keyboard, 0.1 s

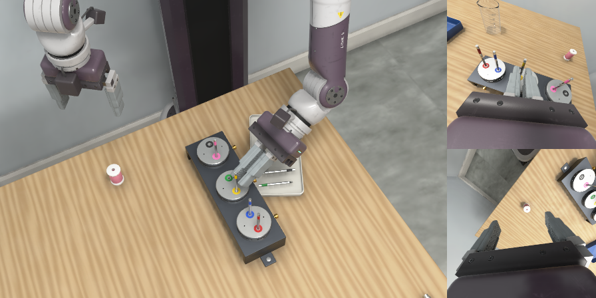R -270 769 594, 0 100 0, 98 0 -18, 94. L 1 885 501, -68 50 -53, -61 0 79, 12. Camera 983, -3 84 54, 100 4 0

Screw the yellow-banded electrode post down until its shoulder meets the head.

L> a2 s1 k1 q3 j2 z7
